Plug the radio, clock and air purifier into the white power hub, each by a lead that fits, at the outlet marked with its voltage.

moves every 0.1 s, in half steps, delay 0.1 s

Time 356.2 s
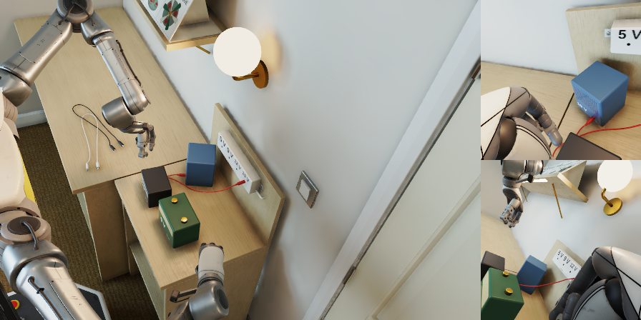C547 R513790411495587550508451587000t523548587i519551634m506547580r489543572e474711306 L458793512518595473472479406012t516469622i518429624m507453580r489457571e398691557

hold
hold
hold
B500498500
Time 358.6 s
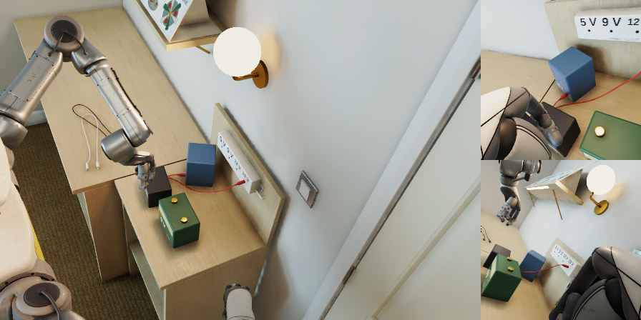C547 R530790381490586549501451587000t523548587i519551634m506547580r489543572e500711273 L464793478519595475479479405012t516469622i518429624m507453580r489457571e401691518

R481496521491496510500 L489510520504512498500
R464496543481492521500 L482522540506524500500
R447492566473490529500 L474530557508532499500
R436492581467488531500 L471534564508534499500
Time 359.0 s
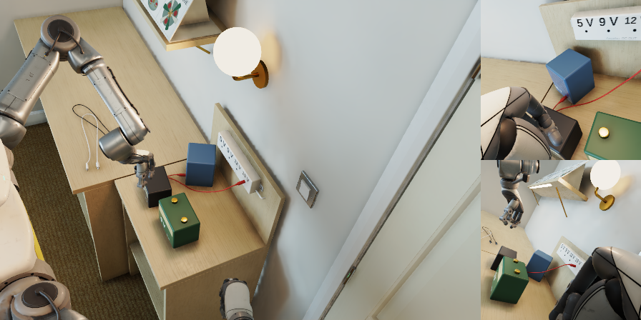C547 R526790385482589543501457590000t523548587i519551634m506547580r489543572e503710277 L462795482517595475471481406012t516469622i518429624m507453580r489457571e396692520

R431494590470486517500 L471534564507536497500
R434498591478488500500 L471534564509536496500e440514517
R431498588492494486500 L470534563510536498500
R428498580507502475500 L468532559510534498500
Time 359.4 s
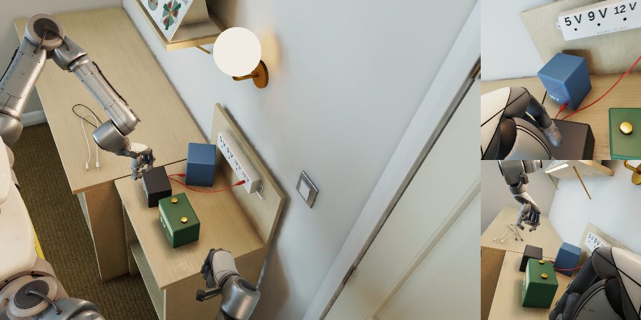C547 R512790403468592522497476597000t523548587i519551634m506547580r489543572e514703297 L457803497511597478446487417012t516469622i518429624m507453580r489457571e382696525

R429500558519508477500 L467530551507530497500
R438498533525512483500e504634459 L468526544507526497500e447524509
R445498523529516488500e496642458 L468526542508524499500e449526508
R450498521530516489500e492634471 L455532547508526499500e436530507
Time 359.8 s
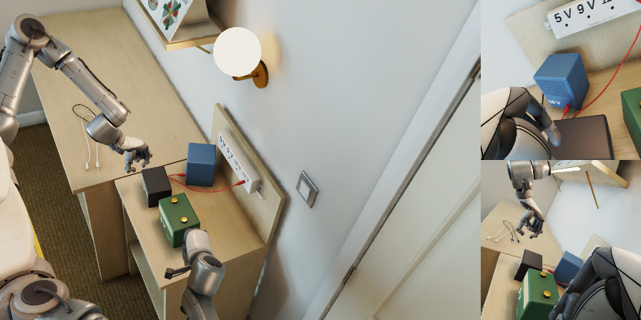C547 R498790417483594531497468595000t523548587i519551634m506547580r489543572e518719298 L450810509508598481428492431012t516469622i518429624m507453580r489457571e370700527

R456500519528514490500e490620480 L439540556507528497500e428532504
R472500510519510494500 L424544556506526498500e420532501
L414542549506524498500e424528495
R499500498 L409540541504518498500e429520491
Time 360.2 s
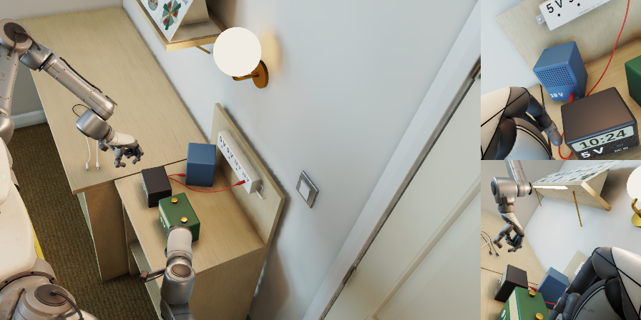C547 R489790422493587548503452588000t523548587i519551634m506547580r489543572e517741294 L438819520505599485416496446012t516469622i518429624m507453580r489457571e355706528

L406538533504512498500e436514488
L404536530504510498500e449506487
L404534525502510499500e462500488
L404534525503508501500
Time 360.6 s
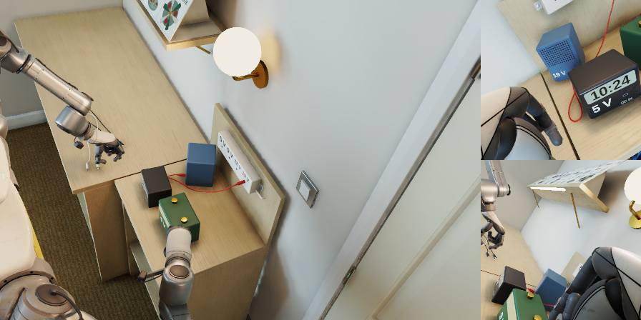C547 R489790422493587549504451587000t523548587i519551634m506547580r489543572e517742293 L418827528505599488410499456012t516469622i518429624m507453580r489457571e340709525

L404534525503508501500
L406534524502508499500
L414532523502508499500
L430526519501506502500
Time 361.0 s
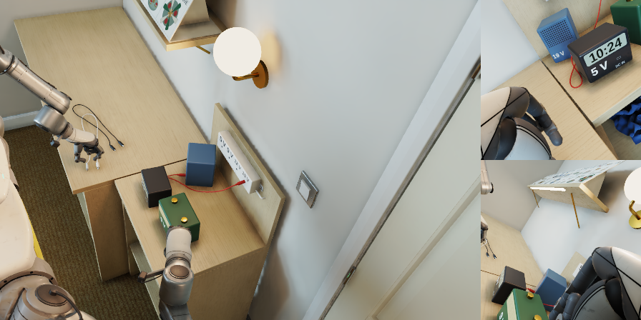C547 R489790422493587549504451587000t523548587i519551634m506547580r489543572e517742293 L397835534504599489407500462012t516469622i518429624m507453580r489457571e332710522

L451518512501504502500
L474508505
hold
hold
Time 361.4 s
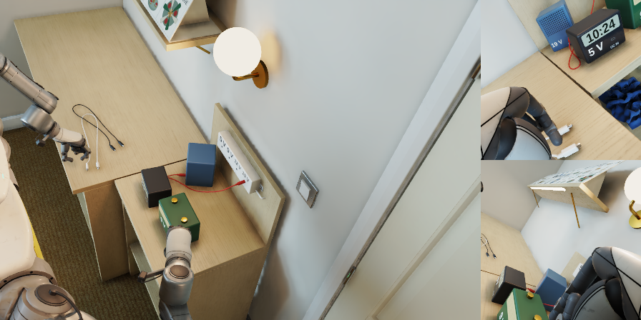C547 R489790422493587549504451587000t523548587i519551634m506547580r489543572e517742293 L386839537504599490406500465012t516469622i518429624m507453580r489457571e329711522

hold
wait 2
L500500496
R500498496 L502500495
hold
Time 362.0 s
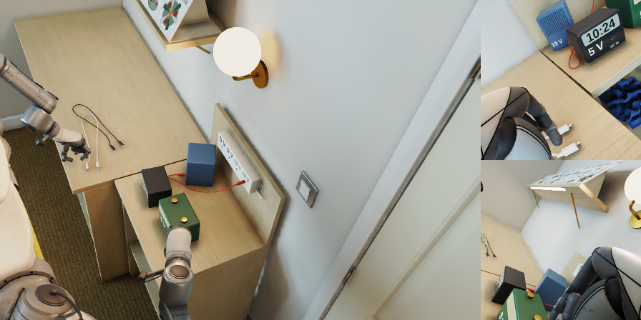C547 R489790422493587549504451587000t523548587i519551634m506547580r489543572e517742293 L386839537503599490406500465012t516469622i518429624m507453580r489457571e329711522

hold
hold
L510512509502504499500
L523526519502506499500
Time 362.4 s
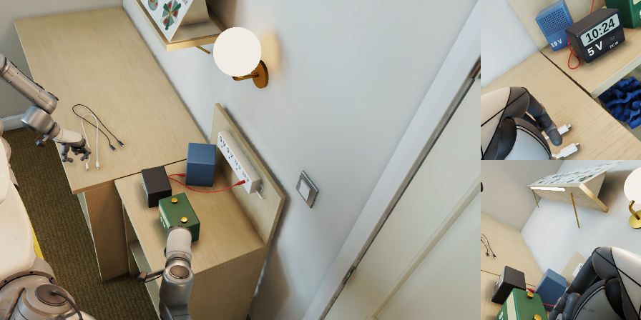C547 R490790422493587549504451587000t523548587i519551634m506547580r489543572e516742293 L386840537504599490406500466012t516469622i518429624m507453580r489457571e329711522

L529536523500506500500
L528536521500506500500
L518532512
L509526505
